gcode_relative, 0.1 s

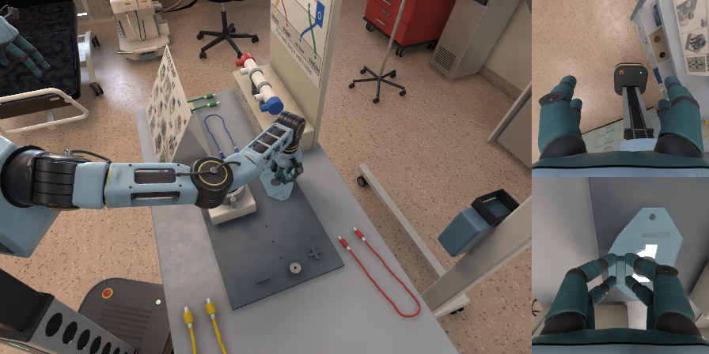R 433 -634 36, 0 0 -100, -51 86 0, 7, tips 18 -11 131, 19 12 131, -19 12 131, -19 -11 131. L 446 138 356, 0 0 -100, 0 -100 0, 112, tips 19 66 131, 19 -66 131, -19 -66 131, -19 66 131. Base. Camera -233 -677 848, 62 10 -78, 16 -99 0

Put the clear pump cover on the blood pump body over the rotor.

T1 G91 G1 X-0.1 Y0.5 Z6.7 A0.0 B0.0 C0.0 S0.0
